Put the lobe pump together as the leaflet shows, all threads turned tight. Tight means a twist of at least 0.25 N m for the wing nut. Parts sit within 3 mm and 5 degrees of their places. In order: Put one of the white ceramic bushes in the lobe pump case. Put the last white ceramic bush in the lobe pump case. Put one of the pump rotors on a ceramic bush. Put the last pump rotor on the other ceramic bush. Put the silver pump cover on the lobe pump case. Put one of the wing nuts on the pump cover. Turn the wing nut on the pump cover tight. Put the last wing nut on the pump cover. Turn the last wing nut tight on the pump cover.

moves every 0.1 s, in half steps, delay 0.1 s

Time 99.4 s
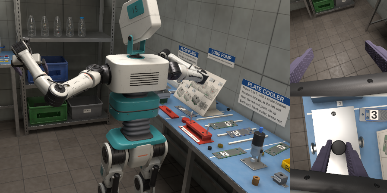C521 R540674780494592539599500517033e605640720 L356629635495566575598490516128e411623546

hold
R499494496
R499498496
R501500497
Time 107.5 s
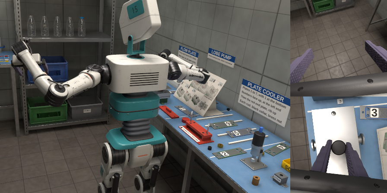C521 R540674774493592539598500517033e609637717 L356629635495566575598490516128e411623546

R495488457
R496490463
R497490471
R500492485
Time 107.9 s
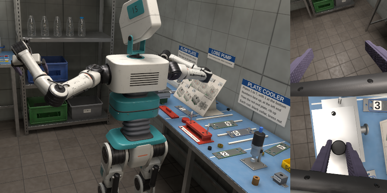C521 R539674767493592539598500517033e611635715 L356629635495566575598490516128e411623546

R500492494
hold
hold
R501492513
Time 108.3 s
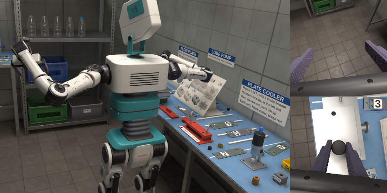C521 R539674765493592539598500517033e611634714 L356629635495566575598490516128e411623546

R500494528
R500494539
R501494540
R501492540
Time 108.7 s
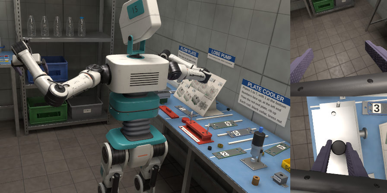C521 R539674773493592539598500518033e608637717 L356629635495566575598490516128e411623546

R500492539
R499492530
R499494520
R500492511
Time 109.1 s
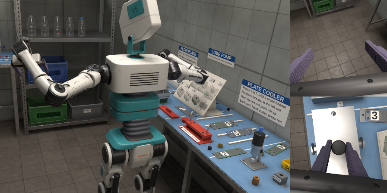C521 R539675780493592539598500517033e605640719 L356629635495566575598490516128e411623546

hold
R499494496
R500496496
R501498497500500500500
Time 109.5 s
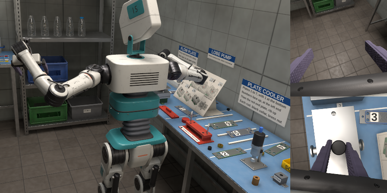C521 R539676781493592539598500517033e605640720 L356629635495566575598490516128e411623546

R501498497
R499500496
R499498496
R499498498
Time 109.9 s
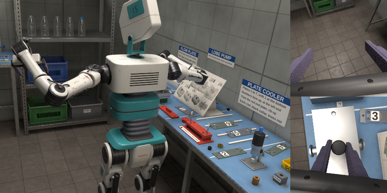C521 R539677781493592539598500517033e605640719 L356629635495566575598490516128e411623546

R499498498
R501496497
hold
hold
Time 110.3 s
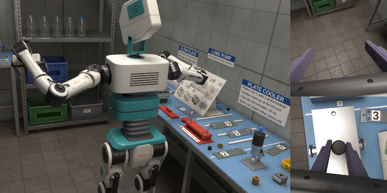C521 R539678781493592539598500517033e605640719 L356629635495566575598490516128e411623546

hold
R499498498
R499504498
R501508497
R499504498
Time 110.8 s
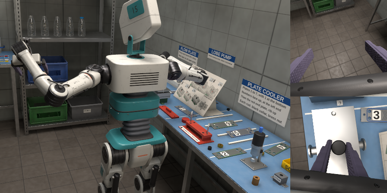C521 R539680781493592539598500517033e606641719 L356629635495566575598490516128e411623546

R499502496
R499500496
R501498497
R500502500500500500515
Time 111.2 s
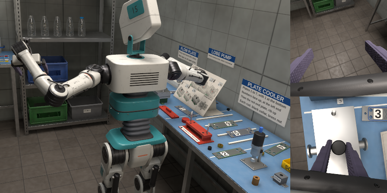C521 R539683781493592539598500517033e606641718 L356629635495566575598490516128e411623546

hold
R499502498
hold
hold
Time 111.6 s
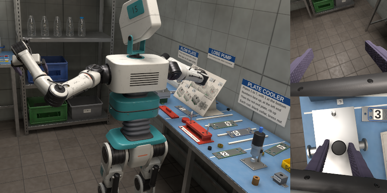C521 R539682781493592539598500517048e606641718 L356629635495566575598490516128e411623546

hold
hold
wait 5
R500502500
hold
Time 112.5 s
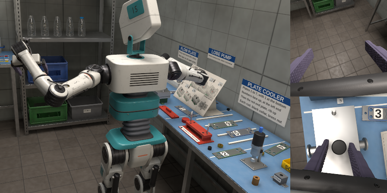C521 R539683781493592539598500517048e606641718 L356629635495566575598490516128e411623546

hold
hold
R500480500
R500460500
R500440500
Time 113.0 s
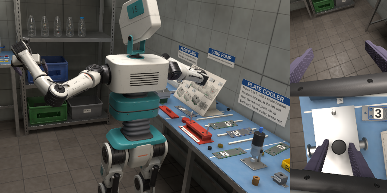C521 R539680781493592539598500517048e606641719 L356629635495566575598490516128e411623546

R504428499
R522424495500508500500
R544428491500518500500e516458498
R563438485499526503500e536446477
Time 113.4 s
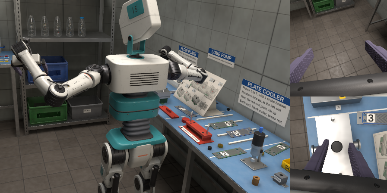C521 R541667781494592539599500515048e604638721 L356629635495566575598490516128e411623546

R577450482499530503518
R582456480498532501500
R583456482500532500500
R581456482501532502500
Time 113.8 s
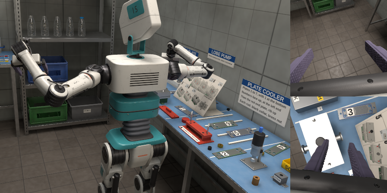C521 R559653777502592539600502490049e615623711 L356629635495566575598490516128e411623546

R575458483501530502500
R548474489501518502500
R516492498
hold
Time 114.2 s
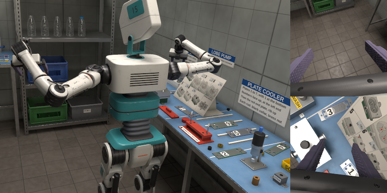C521 R572646774508592539596503474066e620612702 L356629635495566575598490516128e411623546

hold
hold
hold
B502500500
B508500500
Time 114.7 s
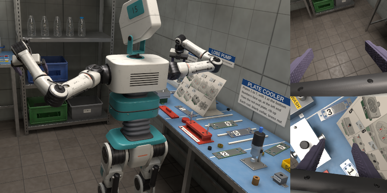C521 R572646774508592539596503474066e620612702 L356629635495566575598490516128e411623546

B515500500
B523500500
B531500500
B538500500
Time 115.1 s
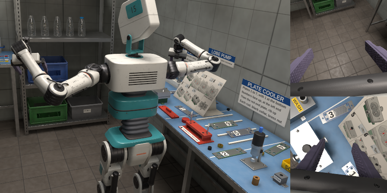C521 R570646779508592539596503474066e618612707 L353629640494566575598490516128e408623552

B544500500
B550500500
B555500500
B559500500
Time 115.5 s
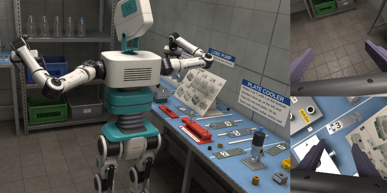C521 R560646799508592539596503474066e607612730 L344629660494566575598490516128e398623575

B563500500
R500500500 B567500500
B569500500
B570500501
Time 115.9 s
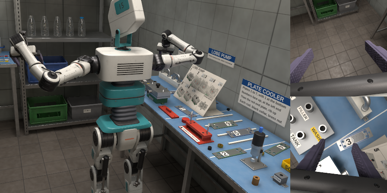C521 R548646825508592539596503474066e594612757 L332629686495566575598490516128e385623601

B570500501
B569500500
B568500500
B566500500
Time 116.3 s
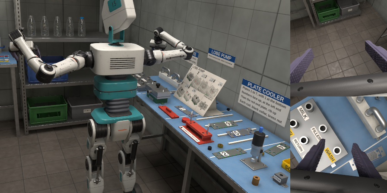C521 R535647853508592539596503474066e581612785 L319629714494566575598490516128e372623629

B563500500
B559500500
B554500500
B549500500
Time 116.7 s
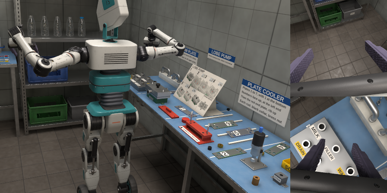C521 R523647878508592539596503474066e570612809 L307629739494566575598490517128e361623653

B543500500
B536500500
B529500500
B521500500
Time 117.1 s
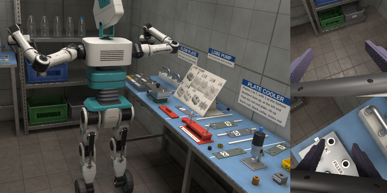C521 R516647893508592539596503474066e564612821 L300629754495567574598490517128e355623665

B514500500
hold
hold
hold
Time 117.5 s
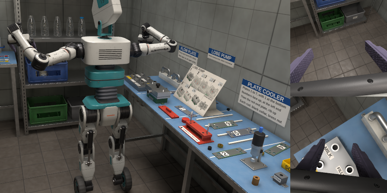C521 R513647899508592539596503474066e561612827 L297629760495567574598490517128e352623671

hold
hold
hold
hold
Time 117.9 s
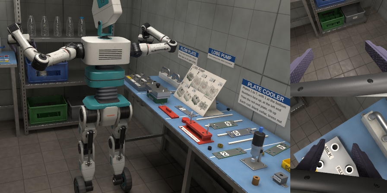C521 R513647899508592539596503474066e561612827 L297629760494566575598490517128e352623671

R538516504496514501500
R578534507493528505500
R595538507493534505500
R594536508495534504500
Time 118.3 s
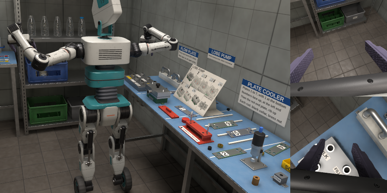C521 R524651900511593534592504461066e563603818 L297629760494566575598490516128e352623671

R592538508496534501500
R592538508496534501500
R592536508496536501500
R592536508496536500500
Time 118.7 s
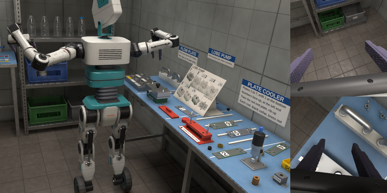C521 R545660902517595527578504438066e564600815 L297629760494566575598490516128e352623671

R591538506497534499500
R591538506497534499500
R592536508499534496500
R590538509499534496500
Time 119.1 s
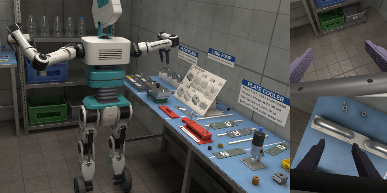C521 R565668904523595519559502419066e563601817 L297629759494566575598490516128e352623671

R592538508499534496500
R591536506500534496500
R587538508500532496500
R581542508500530496500
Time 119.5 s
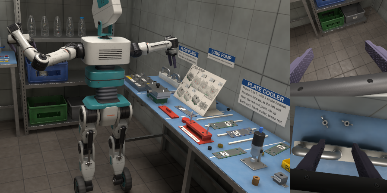C521 R585676905529595512536500407066e562608824 L297629760495566575598490516128e352623671

R561550506500524496500
R539554506502516495500
R520552503
R505546502
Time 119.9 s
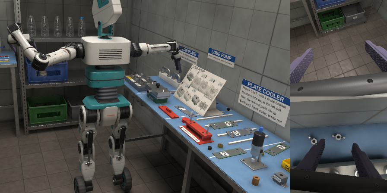C521 R597686907532594507521500402066e561614828 L297629760495566575598490516128e352623671

R500526500
R498508501500500500500
hold
hold
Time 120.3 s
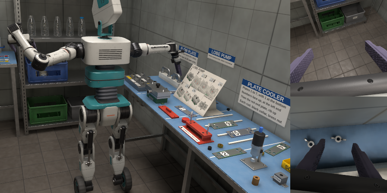C521 R597692907533594507521500402066e560616829 L297629760494566575598490516128e352623671

R510528503
R517554506500498500500
R519560505
R517550504
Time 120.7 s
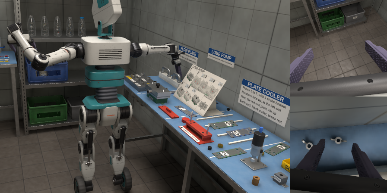C521 R599698907533594507522500402066e560619831 L297629759494566575598490516128e352623671

R512538504
R510528503
R505516502499498498500
hold
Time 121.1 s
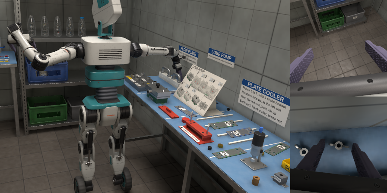C521 R602708908533594507522500402066e558626834 L297629760494566575598490516128e352623671

hold
R500498500
hold
hold
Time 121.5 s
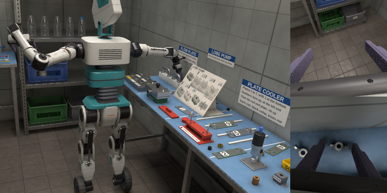C521 R602708908534594507523500403066e558626834 L297629760494566575598490517128e352623671

R500500500500500500474
hold
hold
hold
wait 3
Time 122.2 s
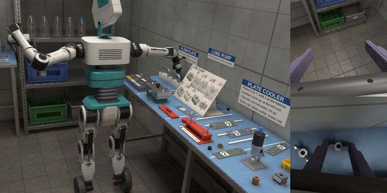C521 R602708908533594507523500403050e557626834 L297629760494566575598490517128e352623671

hold
R500492500
R497478499
R493460499
R490444497
R488430498
